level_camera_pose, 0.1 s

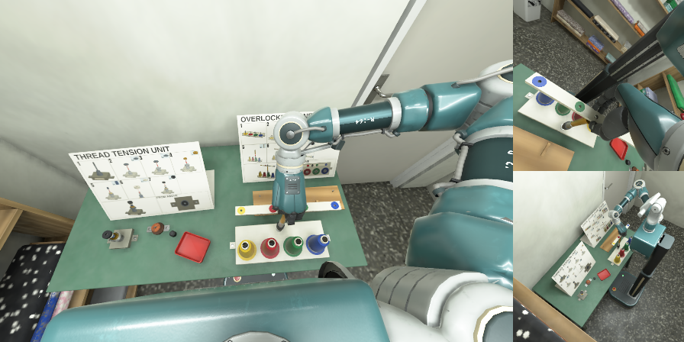R 88 485 162, -2 100 1, 6 2 -100, 20, tips 15 28 124, 23 63 125, 6 63 125, -10 43 56, -22 41 51. Base. Head -5 60. Camera 758, 0 87 50, 100 0 0
R522621290498600501506502400020t500500500i500500500m500500500r500500500l500500500 B500500500 E500500

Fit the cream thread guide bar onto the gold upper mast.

R522624291498600501506502400005t502510498i500496499m499494498 E500499
